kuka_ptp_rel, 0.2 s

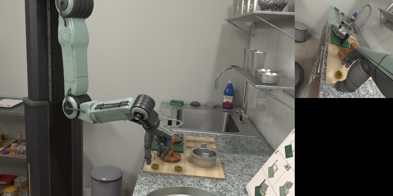R joints -13 -3 110 38 -103 -80, 378 196 971, 0 0 -100, -23 97 0, 63, tips 20 15 149, 30 97 150, 8 97 150, -13 48 80. Torso joints 833. Base. Camera 1224 -584 1466, -74 63 -22, 64 77 5

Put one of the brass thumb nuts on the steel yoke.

PTP_REL {A1 0.02, A2 -0.06, A3 0.09, A4 0.01, A5 -0.02, A6 -0.01}
